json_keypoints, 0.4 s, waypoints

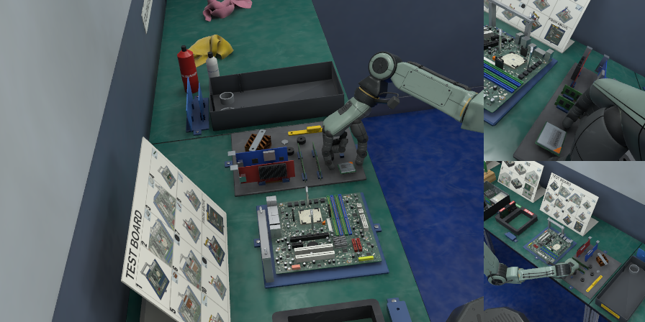R 541 -160 20, -6 20 -98, 97 25 0, 33, tips 20 20 149, 19 92 150, 8 52 90, -14 48 80. Base. Camera 490 1070 991, 20 -77 -61, -98 -16 -12
{"arm": {"points": [548.0, -183.8, 137.7, 515.5, -166.4, 20.4, 567.0, -153.3, 20.2], "thumb": [19.7, 20.0, 148.6], "index": [19.4, 92.2, 150.1], "middle": [8.1, 52.4, 89.8], "ring": [-13.6, 48.2, 79.7]}, "base": [0.0, 0.0, 0.000]}

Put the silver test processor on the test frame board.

{"arm": {"points": [547.7, -183.5, 137.9, 521.2, -165.0, 20.5, 561.5, -154.8, 20.4], "thumb": [19.3, 28.0, 148.7], "index": [20.0, 82.8, 150.2], "middle": [8.0, 52.4, 89.4], "ring": [-13.5, 48.0, 80.4]}, "base": [0.1, 0.0, 0.000]}
